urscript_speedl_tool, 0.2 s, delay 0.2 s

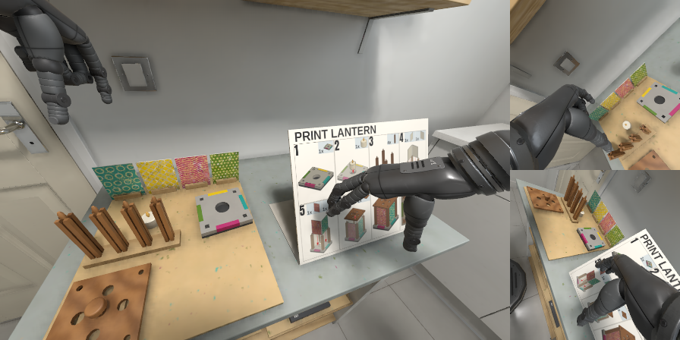R 202 234 180, 0 100 0, -82 0 57, 96, tips 15 -12 123, 21 106 124, 4 106 125, -13 107 122, -28 104 102. L -243 74 260, 0 100 0, 12 0 -99, 59, tips 15 6 125, 15 -92 126, 6 -44 74, -10 -40 66, -21 -39 60. Base. Head -10 21. Camera 397, 3 58 81, 100 -4 0

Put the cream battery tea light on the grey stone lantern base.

speedl(in_tool([0.001, 0.001, 0.000, 0.00, 0.00, 0.00]), a=5) # right
rq_move(0) # right
set_thumb([0.000, 0.000, 0.000]) # right
set_index([0.000, 0.000, 0.000]) # right
set_middle([0.000, 0.000, 0.000]) # right
set_ring([0.000, 0.000, 0.000]) # right
set_little([0.000, 0.000, 0.000]) # right
speedl(in_tool([-0.012, -0.018, 0.150, 0.00, 0.03, 0.62]), a=5) # left
rq_move(145) # left
set_thumb([0.000, -0.020, 0.001]) # left
set_index([0.000, -0.003, -0.001]) # left
set_middle([0.000, 0.000, 0.000]) # left
set_ring([0.000, 0.000, 0.000]) # left
set_little([0.000, 0.000, 0.000]) # left
set_base([0.000, 0.000, 0.00])
set_head([0.00, 0.00])
